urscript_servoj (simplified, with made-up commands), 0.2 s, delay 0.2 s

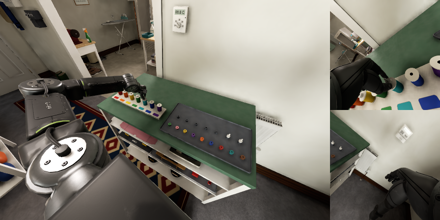R joints -66 76 94 125 88 -81 21, 375 -427 283, 0 0 -100, 100 0 0, 81, tips 13 -10 103, 18 89 104, 3 90 105, -11 90 102, -24 88 86. L joints 82 89 -98 101 55 -45 53, 486 516 86, 5 1 -100, -91 -40 -5, 4, tips 13 -28 105, 13 -50 105, 5 -37 52, -9 -36 47, -18 -35 43. Torso joints 734. Base. Head 38 46. Camera 115 49 556, 55 43 -72, 61 -79 0
right: servoj([-1.1509, 1.3279, 1.6441, 2.1730, 1.5339, -1.4204, 0.3640])
right: rq_move(0)
right: set_thumb([0.013, -0.010, 0.103])
right: set_index([0.018, 0.089, 0.104])
right: set_middle([0.003, 0.090, 0.105])
right: set_ring([-0.011, 0.090, 0.102])
right: set_little([-0.024, 0.088, 0.086])
left: servoj([1.4382, 1.5563, -1.7111, 1.7603, 0.9628, -0.7873, 0.9226])
left: rq_move(243)
left: set_thumb([0.013, -0.028, 0.105])
left: set_index([0.013, -0.050, 0.105])
left: set_middle([0.005, -0.037, 0.052])
left: set_ring([-0.009, -0.036, 0.047])
left: set_little([-0.018, -0.035, 0.043])
set_torso([0.734])
set_base([0.000, 0.000, 0.0000])
set_head([0.6601, 0.7996])

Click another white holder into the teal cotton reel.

right: servoj([-1.1509, 1.3298, 1.6444, 2.1724, 1.5337, -1.4211, 0.3652])
left: servoj([1.4312, 1.5509, -1.7170, 1.7512, 0.9577, -0.7753, 0.9274])
left: rq_move(255)
left: set_thumb([0.015, -0.047, 0.097])
left: set_index([0.016, -0.033, 0.098])
left: set_middle([0.005, -0.038, 0.052])
left: set_little([-0.018, -0.034, 0.044])
set_base([0.000, 0.000, -0.0001])
set_head([0.6575, 0.7997])
